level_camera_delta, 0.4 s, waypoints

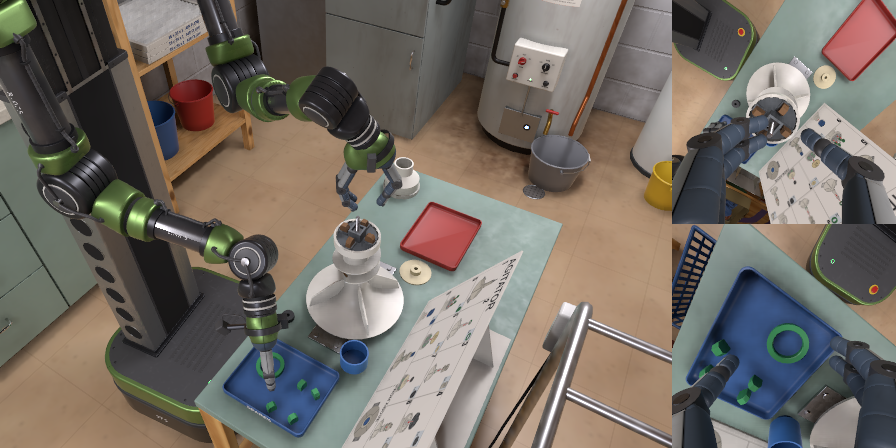R -135 929 544, 0 100 1, -16 -1 99, 99, tips 0 -59 145, 12 58 146, -12 58 147. L 58 680 734, 0 100 0, 100 0 4, 36, tips 0 27 145, 12 -25 146, -12 -26 146. Base. Camera 1722, 0 71 70, 100 0 0

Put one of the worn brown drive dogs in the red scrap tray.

R499500501500500500501t500500501i500500500m500500500 L499501500500500500495t500490500i500508501m500486501 B500500500
